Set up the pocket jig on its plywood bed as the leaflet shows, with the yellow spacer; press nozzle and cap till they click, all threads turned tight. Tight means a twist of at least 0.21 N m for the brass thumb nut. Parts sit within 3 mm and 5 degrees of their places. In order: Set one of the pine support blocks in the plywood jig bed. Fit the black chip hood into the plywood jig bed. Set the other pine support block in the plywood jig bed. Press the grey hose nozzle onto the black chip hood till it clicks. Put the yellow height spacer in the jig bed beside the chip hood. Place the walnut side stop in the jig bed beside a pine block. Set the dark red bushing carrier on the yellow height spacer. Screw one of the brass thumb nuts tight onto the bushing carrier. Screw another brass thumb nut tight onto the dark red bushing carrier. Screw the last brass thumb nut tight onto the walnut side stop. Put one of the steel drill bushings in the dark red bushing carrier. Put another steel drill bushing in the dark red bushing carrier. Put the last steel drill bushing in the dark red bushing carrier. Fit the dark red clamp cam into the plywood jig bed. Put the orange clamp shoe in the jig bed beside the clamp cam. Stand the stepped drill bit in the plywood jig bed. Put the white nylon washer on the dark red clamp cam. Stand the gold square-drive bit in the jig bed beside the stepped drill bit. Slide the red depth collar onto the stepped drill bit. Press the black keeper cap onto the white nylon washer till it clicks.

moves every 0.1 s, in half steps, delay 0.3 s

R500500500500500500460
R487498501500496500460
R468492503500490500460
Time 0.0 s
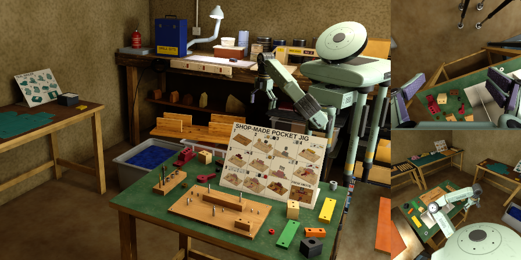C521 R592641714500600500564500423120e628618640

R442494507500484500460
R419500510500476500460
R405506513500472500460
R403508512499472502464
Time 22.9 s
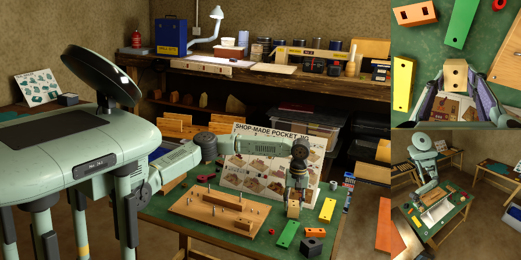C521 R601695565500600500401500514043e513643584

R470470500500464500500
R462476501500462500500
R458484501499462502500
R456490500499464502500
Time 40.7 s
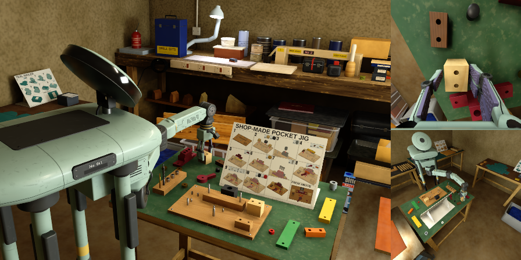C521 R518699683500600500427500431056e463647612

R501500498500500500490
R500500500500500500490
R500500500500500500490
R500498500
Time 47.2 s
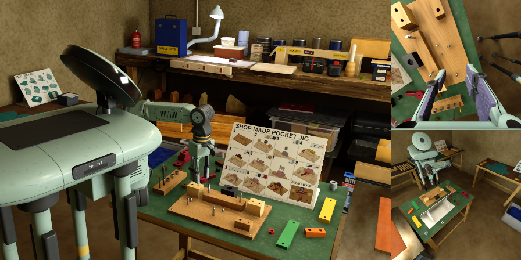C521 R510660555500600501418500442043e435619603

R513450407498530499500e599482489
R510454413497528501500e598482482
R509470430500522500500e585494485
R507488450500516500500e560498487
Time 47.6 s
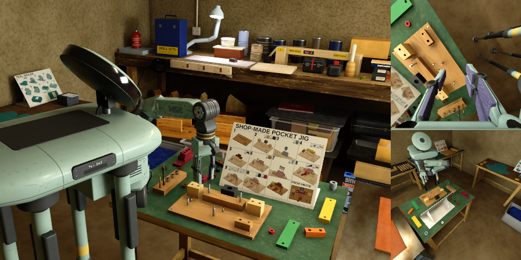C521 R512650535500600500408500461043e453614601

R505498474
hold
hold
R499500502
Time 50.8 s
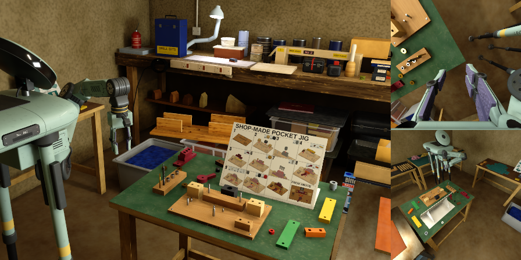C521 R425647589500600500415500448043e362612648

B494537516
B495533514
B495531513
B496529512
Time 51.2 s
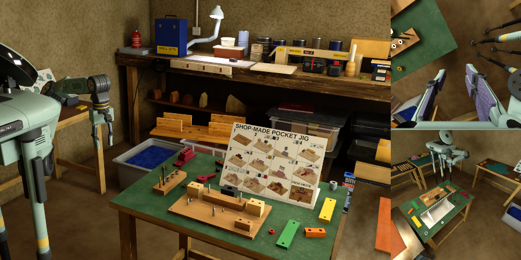C521 R405647599500600500417500444043e340612655

B496527511
B496523510
B497520509
B498517507
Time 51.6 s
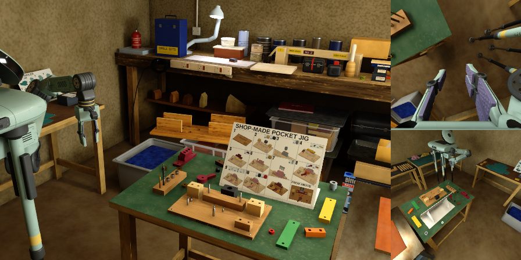C521 R389647607500600500420500440043e323612659

B498513505
B498509504
B499506503
hold
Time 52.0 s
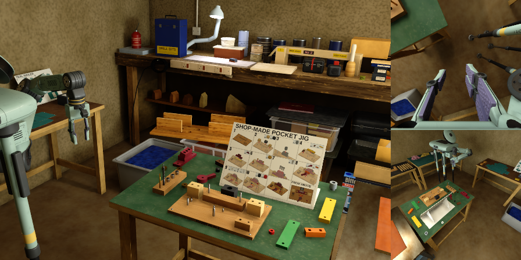C521 R381647610500600500421500439043e312612661

hold
hold
hold
hold
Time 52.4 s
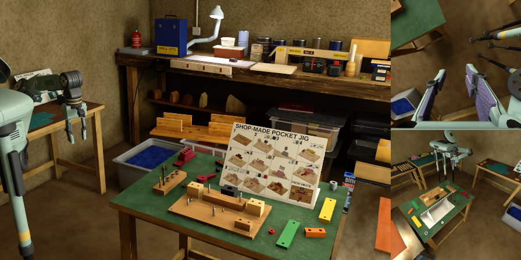C521 R380647611500600500421500439043e310612662

hold
B502500499
B507501497
B512503495
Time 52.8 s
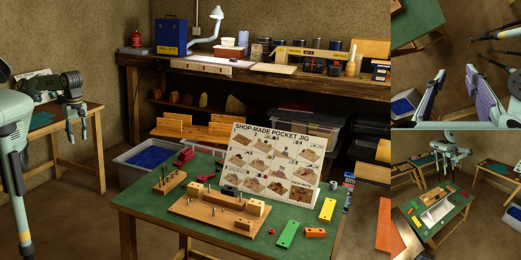C521 R380647611500600500421500439043e310612662

B518505494
B523506492
B528506490
B532507488
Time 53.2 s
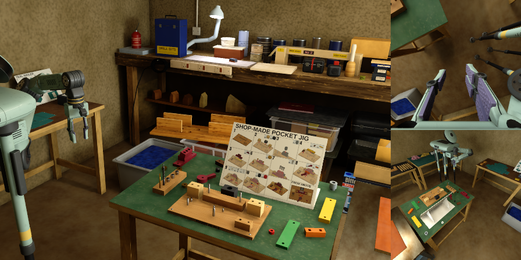C521 R382647616500600500420500440043e313612666

B537509486
B541510484
B545510483
B549511482
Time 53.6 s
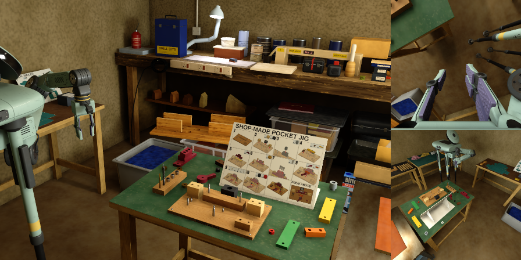C521 R388647627500600500418500443043e320612680

B555512480
B558513479
B559513478
B562514476
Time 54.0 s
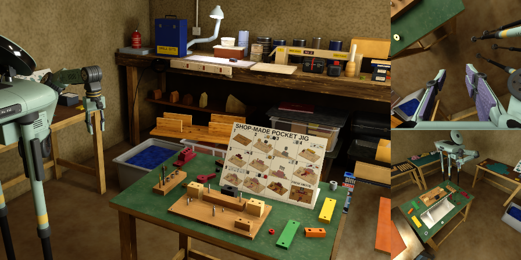C521 R396647642500600500415500447043e332612700

B565514476
B567515475
B570516474
B572516473
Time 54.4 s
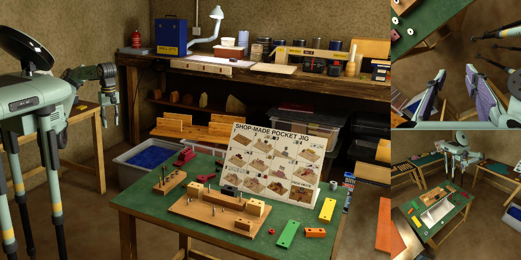C521 R408647662500600500412500453043e349612724

B574516473
B572515473
B573516472
B573516473
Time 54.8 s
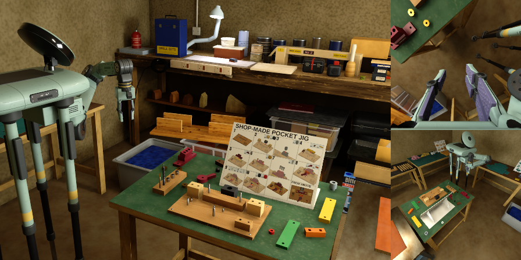C521 R426647687500600500408500461043e370612751

B572516474
B570515474
B569515474
B570515474
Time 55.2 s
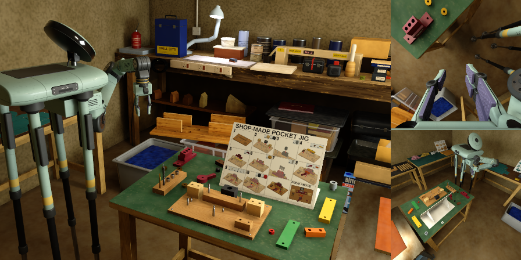C521 R442647705500600500405500468043e394612776

B568515475
B565515476
B561514477
B558513478
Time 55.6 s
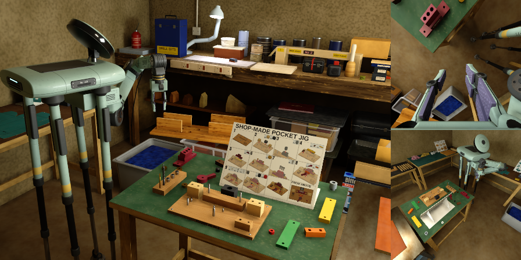C521 R464647725500600500403500476043e418612798

B554512480
B552511480
B548511482
B544510484
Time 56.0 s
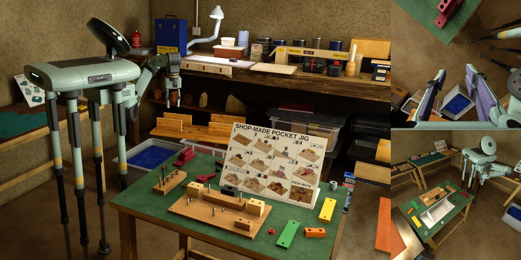C521 R480647739500600500402500483043e440612815

B540509486
B535508487
B529507489
B524506490
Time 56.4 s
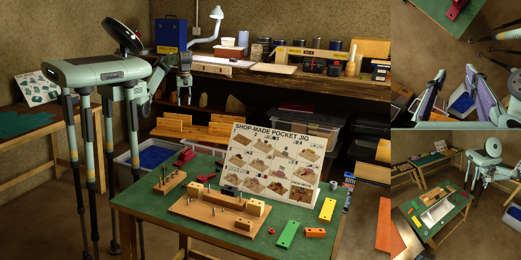C521 R492647748500600500401500487043e458612827

B519505492
B514503495
B509502497
B504501499
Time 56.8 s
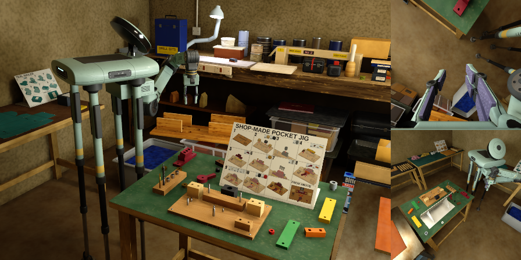C521 R500647753500600500401500490043e468612833

hold
hold
hold
hold
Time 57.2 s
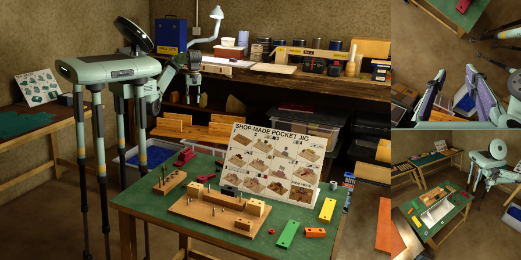C521 R501647755500600500400500490043e470612835

B501501499
B502502496
B505505490
B509508484
B512510479
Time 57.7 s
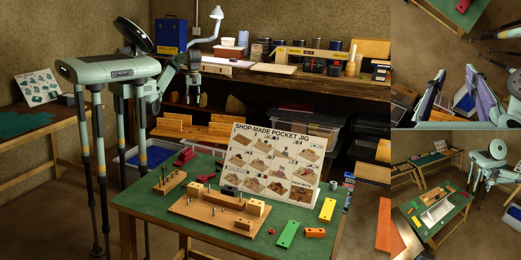C521 R502647754500600500400500491043e471612835

B515513473
B518515468
B521518463
B524520458
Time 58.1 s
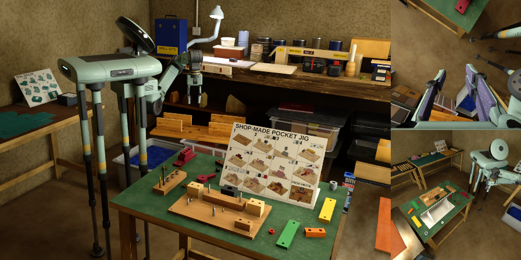C521 R505647754500600500400500498043e478612836

B526522453
B529524448
B532526444
B534528441
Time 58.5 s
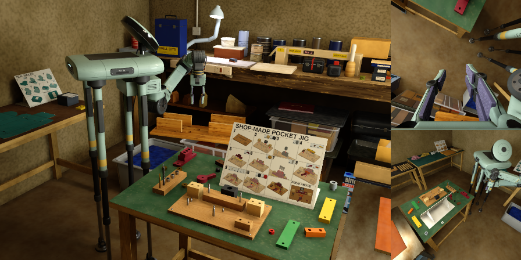C521 R510647752500600500401500511043e494612837

B536529438
B537530434
B539532430
B542534426
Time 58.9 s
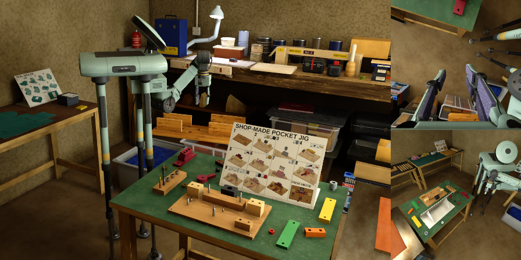C521 R518647748500600500404500529043e517612835

B544534425
B546536421
B546536421
B548537417
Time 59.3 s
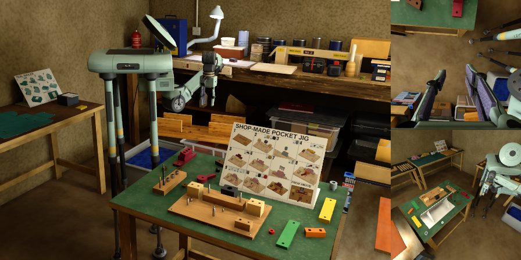C521 R526647742500600500413500550043e543612827

B547537418
B547537418
B548538417
B548537418
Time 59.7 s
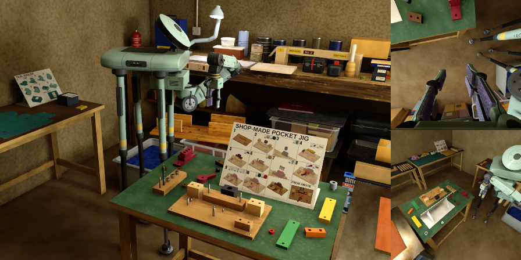C521 R532647734500600500426500567043e570612811

B549537416
B548537418
B547537417
B546536420
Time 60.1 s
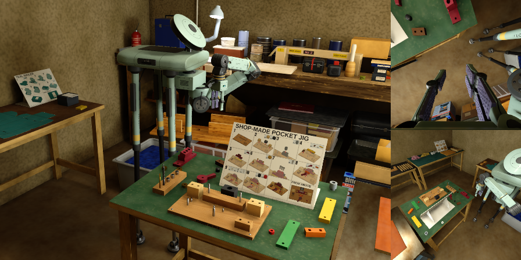C521 R537647723500600500448500585043e593612789

B546536421
B544535423
B542534426
B540532430
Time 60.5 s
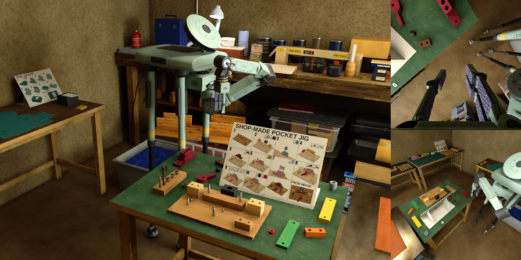C521 R539647712500600500470500595043e609612763

B539531432
B536530436
B535529439
B532526445
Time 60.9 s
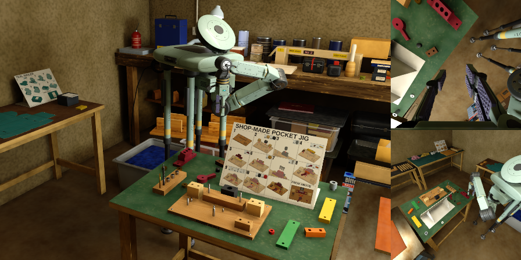C521 R538647704500600500488500599043e617612737

B529524448
B526522452
B524520457
B522518462
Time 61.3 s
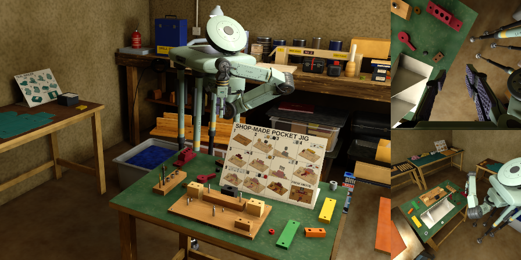C521 R536647695500600500507500600043e620612715

B519516467
B515513473
B512511478
B509508483
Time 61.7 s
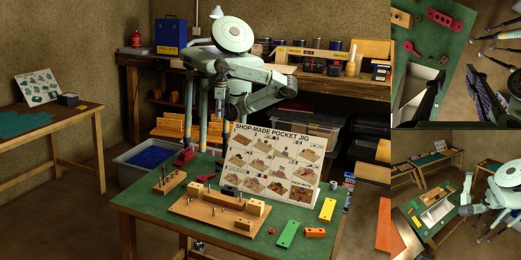C521 R534647690500600500518500598043e620612700

B506505489
B503503494
hold
hold
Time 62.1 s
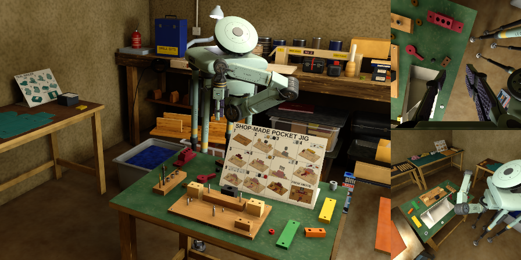C521 R533647689500600500523500597043e619612693

hold
R503502499500498500500
R526506492500492500500
R551510483500484500500
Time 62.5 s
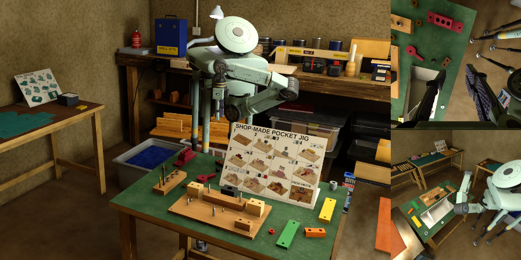C521 R533647689500600500523500597043e619612693

R577516475500474500500
R594520471500468500500
R603522469500466500500
R606522468500464500500e565544575
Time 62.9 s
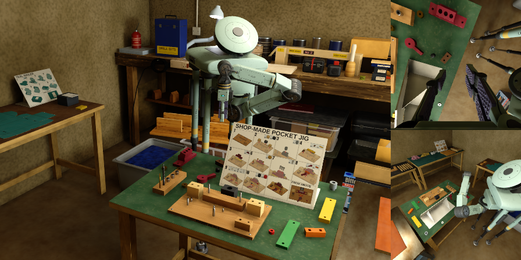C521 R543649686500600500511500599043e627617698

R604522467501464498500e553518593
R604522467499466497500e542508597
R604522467499466497500e531496599
R605522465501464498500e524502585
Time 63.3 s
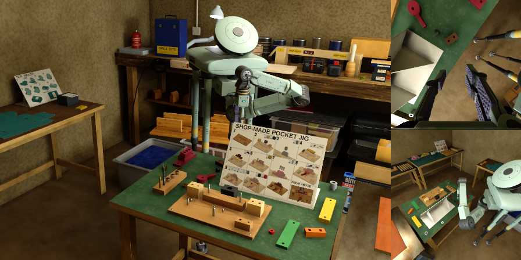C521 R568654678499600500482500598043e642626715

R604522467501464498500e518510569
R602522467498466499500e508494571
R602522467498466499500e504490561
R604522467499464497500
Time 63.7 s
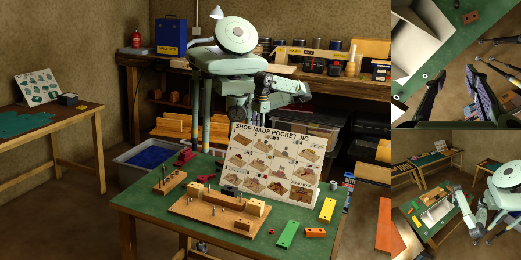C521 R588659672499600501459499591043e647628733

R605524465499464497500
R605522465499466497500
R604522467499466497500
R607522466499464497500
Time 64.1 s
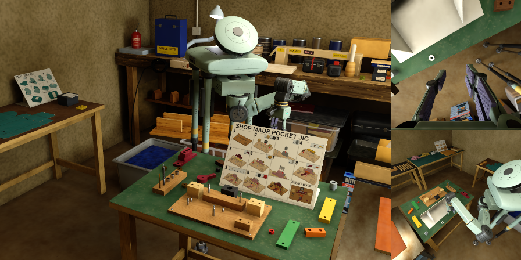C521 R611664665499600500437499578043e649628742

R605522465498464499500
R605522465498464499500
R606524464499464497500
R601522464499466497500
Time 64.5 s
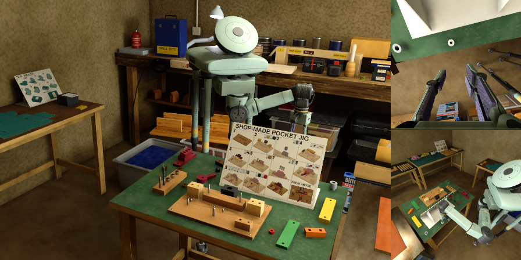C521 R633668658499600500419499559043e650631743

R602522462499466497500
R599524459499464497500
R583528441501464498500
R562528420499466497500
